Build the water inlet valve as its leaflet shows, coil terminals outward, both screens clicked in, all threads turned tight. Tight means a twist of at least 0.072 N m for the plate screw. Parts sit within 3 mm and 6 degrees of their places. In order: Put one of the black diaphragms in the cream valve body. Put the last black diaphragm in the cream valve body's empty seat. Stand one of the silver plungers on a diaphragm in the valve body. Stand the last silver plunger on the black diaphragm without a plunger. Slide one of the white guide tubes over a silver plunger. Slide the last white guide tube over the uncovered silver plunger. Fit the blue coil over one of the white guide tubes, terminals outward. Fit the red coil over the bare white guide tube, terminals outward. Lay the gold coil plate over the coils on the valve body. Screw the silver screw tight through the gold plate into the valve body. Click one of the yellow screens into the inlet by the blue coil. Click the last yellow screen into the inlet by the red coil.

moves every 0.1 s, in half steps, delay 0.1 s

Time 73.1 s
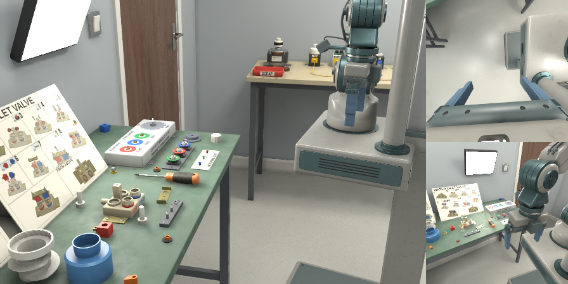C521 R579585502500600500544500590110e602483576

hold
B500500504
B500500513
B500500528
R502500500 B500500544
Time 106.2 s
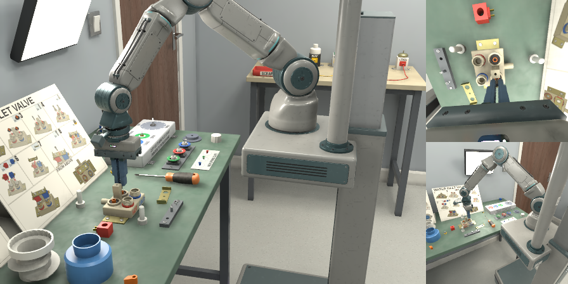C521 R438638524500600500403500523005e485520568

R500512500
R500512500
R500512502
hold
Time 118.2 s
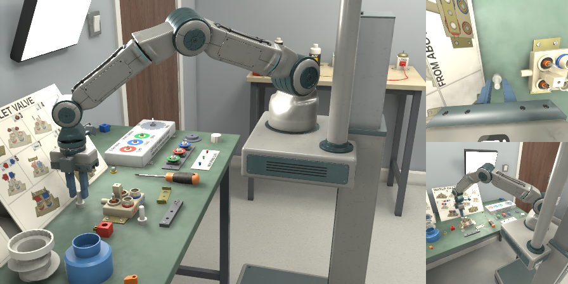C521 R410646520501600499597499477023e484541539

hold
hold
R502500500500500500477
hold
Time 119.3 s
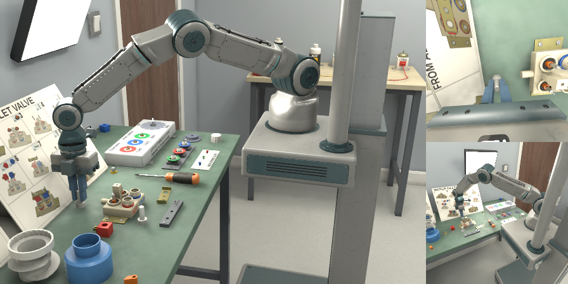C521 R410646520501600500597499477012e484542539

R533442489
R556436478
R573436474502500502500
R581446471
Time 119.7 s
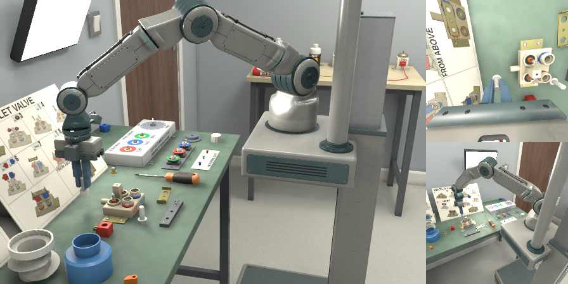C521 R416635518500600499597500477012e490531538

R577460471
R561484477
R546502484
R527516490
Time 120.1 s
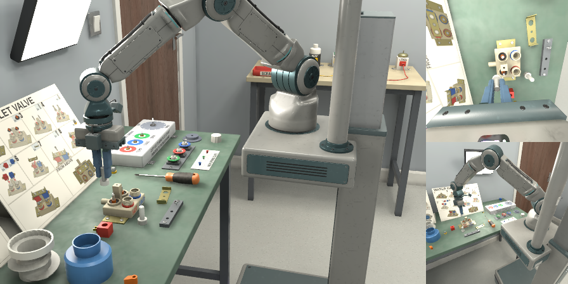C521 R431626512499600500597501477012e502519536

R511520494
hold
R500506500
R500500502500502500500
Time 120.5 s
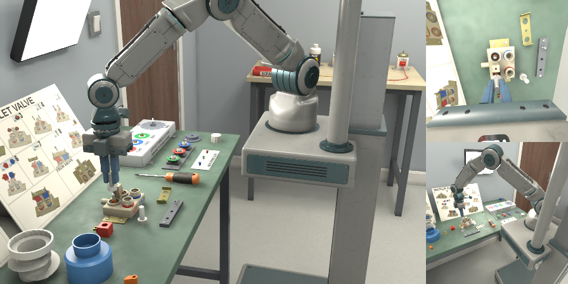C521 R434630511500600500597500477012e503519534

hold
R500500500
hold
hold
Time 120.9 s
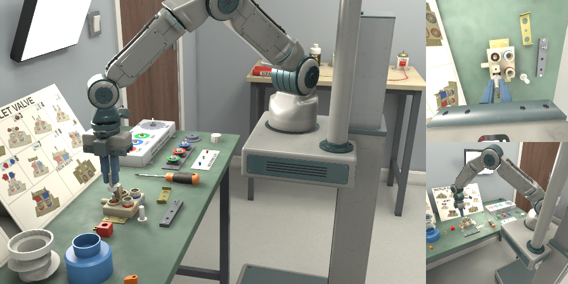C521 R435630511500600500597500476012e503520534

hold
R500502502
R501504504
R501508504
R500510502
R500512500
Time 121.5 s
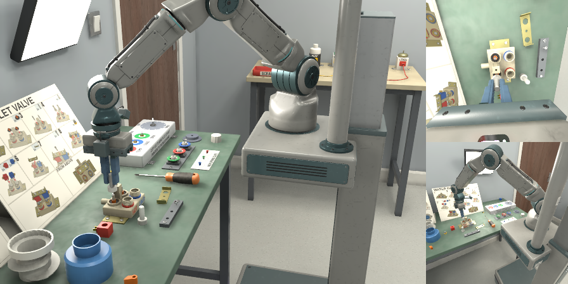C521 R434631511500600500597500476012e502520534

R500512500
R500512500
R500512500
R500512500
